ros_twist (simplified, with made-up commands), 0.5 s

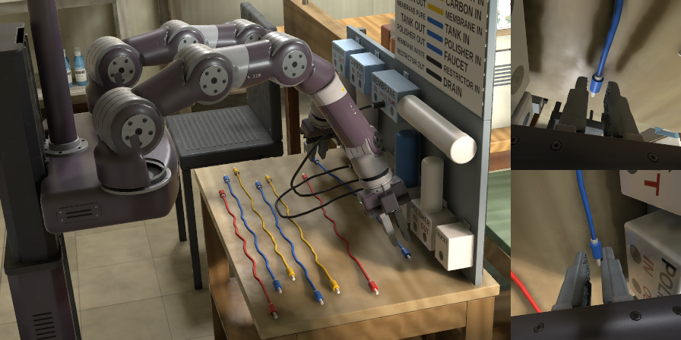R 598 -110 45, 30 -18 -94, 95 -3 31, 17. L 573 415 31, -3 40 -92, -99 -15 -3, 22. Base. Camera 7 -1563 903, 18 90 -40, 97 -22 -6

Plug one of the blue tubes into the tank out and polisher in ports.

right_twist: {linear: {x: 0.016, y: -0.006, z: -0.051}, angular: {x: 0.17, y: 0.00, z: 0.04}}
right_gripper: {position: 0.017}
left_twist: {linear: {x: -0.005, y: -0.002, z: -0.026}, angular: {x: -0.01, y: 0.07, z: 0.01}}
left_gripper: {position: 0.022}
cmd_vel: {linear: {x: 0.000, y: 0.000}, angular: {z: 0.000}}
